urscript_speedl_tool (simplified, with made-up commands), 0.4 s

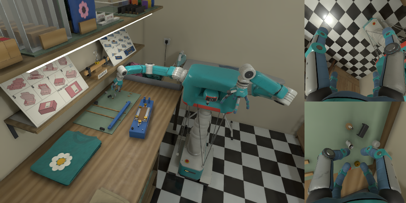R -303 868 1392, -36 93 13, -45 -29 84, 34, tips 0 -23 123, 24 0 123, 0 24 123, -24 0 123. L 511 609 844, 0 100 -1, -95 0 32, 126, tips 0 73 123, 73 0 123, 0 -73 123, -73 0 123. Base. Camera 1773, 2 58 81, 100 -4 0

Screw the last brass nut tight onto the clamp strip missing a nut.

right: speedl(in_tool([-0.064, 0.176, 0.038, -0.32, 0.28, 0.00]), a=5)
right: rq_move(186)
right: set_thumb([0.000, 0.000, 0.000])
right: set_index([0.000, 0.000, 0.000])
right: set_middle([0.000, 0.000, 0.000])
right: set_ring([0.000, 0.000, 0.000])
left: speedl(in_tool([0.000, 0.000, 0.000, 0.00, 0.00, 0.00]), a=5)
left: rq_move(0)
left: set_thumb([0.000, 0.000, 0.000])
left: set_index([0.000, 0.000, 0.000])
left: set_middle([0.000, 0.000, 0.000])
left: set_ring([0.000, 0.000, 0.000])
set_base([0.000, 0.000, 0.000])
